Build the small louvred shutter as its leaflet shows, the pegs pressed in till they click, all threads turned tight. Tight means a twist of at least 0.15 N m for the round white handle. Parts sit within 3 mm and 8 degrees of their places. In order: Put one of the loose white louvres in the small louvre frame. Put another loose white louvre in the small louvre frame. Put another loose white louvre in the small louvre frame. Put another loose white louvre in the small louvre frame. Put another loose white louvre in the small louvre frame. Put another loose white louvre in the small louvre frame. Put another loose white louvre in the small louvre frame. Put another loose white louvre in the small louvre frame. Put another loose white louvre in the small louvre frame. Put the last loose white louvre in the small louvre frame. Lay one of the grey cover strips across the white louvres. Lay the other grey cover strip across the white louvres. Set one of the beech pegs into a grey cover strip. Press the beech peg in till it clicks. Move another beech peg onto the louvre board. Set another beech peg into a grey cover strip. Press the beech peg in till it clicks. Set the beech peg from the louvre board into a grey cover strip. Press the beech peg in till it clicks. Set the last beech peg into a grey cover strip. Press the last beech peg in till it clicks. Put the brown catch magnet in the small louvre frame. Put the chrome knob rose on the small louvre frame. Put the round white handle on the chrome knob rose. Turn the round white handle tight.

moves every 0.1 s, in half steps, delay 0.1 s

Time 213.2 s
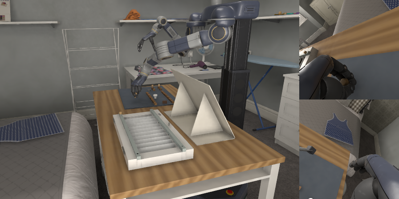C518 R494540669500600500400500491096t515488623i521606624m504606625r487607622l472604602e568543700 L475610605500600500570500572000t516453622i523446625m506448624r490457556l478459551e520530556

hold
hold
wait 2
L503498495
hold
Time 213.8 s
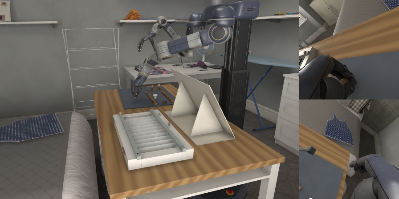C518 R494541670500600500400500491096t515488623i521606624m504606625r487607622l472604602e568544700 L475610605500600500570500572000t516453622i523446625m506448624r490457556l478459551e520530556

hold
hold
L502506500
L502516500
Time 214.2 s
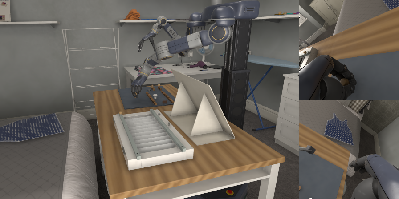C518 R494540670500600500400500491096t515488623i521606624m504606625r487607622l472604602e568544700 L475610605500600500570500572000t516453622i523446625m506448624r490457556l478459551e520530556

L502520498
L502518498
L504518497
L504516497
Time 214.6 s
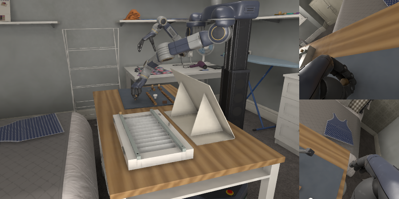C518 R494541670500600500400500491096t515488623i521606624m504606625r487607622l472604602e568544700 L475614605500600500570500572000t516453622i523446625m506448624r490457556l478459551e522533557

L502510498
hold
hold
hold
Lt500507501m499497500
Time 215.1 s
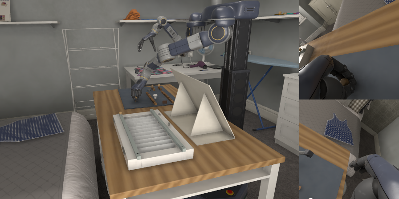C518 R494540670500600500400500491096t515488623i521606624m504606625r487607622l472604602e568543700 L475616605500600500570500572000t516453622i523446625m506448624r490457556l478459551e522534558

hold
Lt500508502
Lt499509502m500497500
Lt499509502m500497500
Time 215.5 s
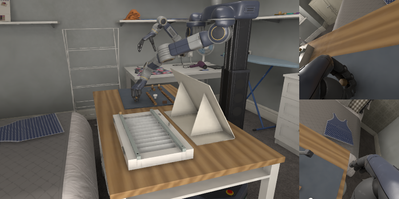C518 R494540670500600500400500491096t515488623i521606624m504606625r487607622l472604602e568544700 L475616605500600500570500572000t515460623i523448624m505446624r490457556l478459551e522534558

Lt499508501m500497500
Lt499507501m500497500
Lt499507500m500497500
Lt499507500m500497500
